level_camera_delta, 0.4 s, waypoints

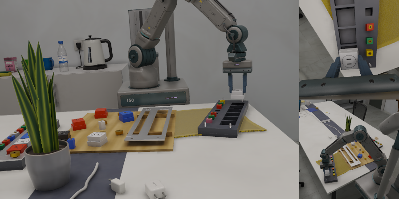R 343 267 1255, 0 100 0, -92 1 38, 41. Base. Camera 355, -2 22 98, 100 7 0

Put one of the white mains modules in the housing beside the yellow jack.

R500516500501500500490 B500500500
